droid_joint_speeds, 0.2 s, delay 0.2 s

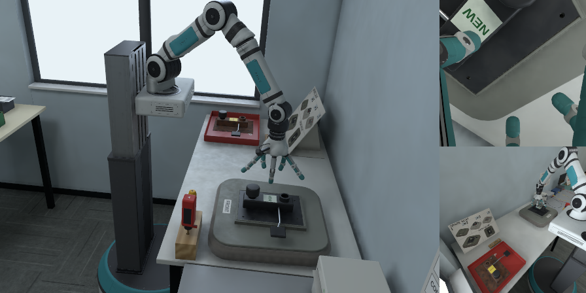R joints 28 42 101 -1 37 -112, 537 -256 199, -1 0 -100, 10 100 -1, 98, tips 0 -62 147, 108 -35 133, 32 44 147, -32 44 147, -113 -37 129. Torso joints 826. Base. Camera 393 -1548 948, -4 89 -45, 100 8 5

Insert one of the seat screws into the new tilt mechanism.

[-0.44, -0.06, 0.26, 0.03, -0.22, 1.33, 0.58, 0.000, 0.030, 0.000, 0.000, 0.000, 0.000, -0.020, -0.031, -0.041, 0.021, -0.027, -0.041, 0.000, 0.000, 0.000, 0.000, 0.000, 0.000, 0.00]
